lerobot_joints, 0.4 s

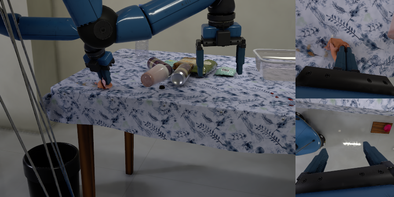R joints 10 15 99 3 -109 111, 531 -286 907, 10 3 -99, 86 -50 7, 94. L joints -28 -17 106 -24 -78 -113, 378 160 777, 37 26 -89, 59 -81 0, 6. Torso joints 711. Camera -62 -963 1145, 45 82 -34, 88 -48 1
{"right_j1.pos": 10.2, "right_j2.pos": 15.2, "right_j3.pos": 98.6, "right_j4.pos": 2.8, "right_j5.pos": -108.5, "right_j6.pos": 110.7, "right_grip.pos": 100, "left_j1.pos": -27.9, "left_j2.pos": -17.2, "left_j3.pos": 106.4, "left_j4.pos": -24.5, "left_j5.pos": -77.8, "left_j6.pos": -113.2, "left_grip.pos": 6, "t1.pos": 711.4}

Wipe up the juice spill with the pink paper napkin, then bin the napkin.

{"right_j1.pos": 10.1, "right_j2.pos": 15.2, "right_j3.pos": 98.6, "right_j4.pos": 2.8, "right_j5.pos": -108.5, "right_j6.pos": 110.7, "right_grip.pos": 100, "left_j1.pos": -24.9, "left_j2.pos": -20.9, "left_j3.pos": 107.6, "left_j4.pos": -24.4, "left_j5.pos": -74.3, "left_j6.pos": -115.0, "left_grip.pos": 2, "t1.pos": 711.4}
